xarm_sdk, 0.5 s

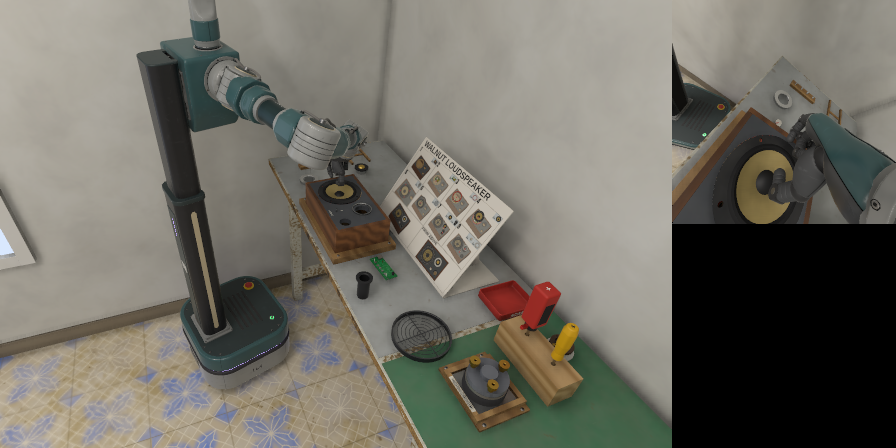R 327 -255 114, -3 -11 -99, 23 97 -12, 27, tips 16 18 106, 17 76 107, 6 43 74, -10 40 66, -21 39 60. Base. Camera -392 -1242 898, 47 63 -62, 82 -57 3
arm.set_servo_cartesian([327.0, -255.2, 114.0, -173.3, -0.2, 166.7])
arm.set_gripper_position(241)
arm.move_thumb(16.2, 17.5, 106.3)
arm.move_index(16.6, 75.9, 107.2)
arm.move_middle(6.1, 43.5, 74.0)
arm.move_ring(-9.6, 40.4, 65.9)
arm.move_little(-21.0, 39.0, 59.6)
base.move(0.0, 0.0, 0.0)

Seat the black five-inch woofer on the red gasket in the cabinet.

arm.set_servo_cartesian([301.9, -326.9, 107.6, -181.5, 0.0, 166.7])
arm.set_gripper_position(238)
arm.move_thumb(16.0, 16.9, 106.0)
arm.move_middle(6.1, 43.5, 74.6)
arm.move_ring(-9.7, 40.8, 66.3)
arm.move_little(-21.1, 39.0, 60.2)
base.move(0.0, -0.1, 0.0)
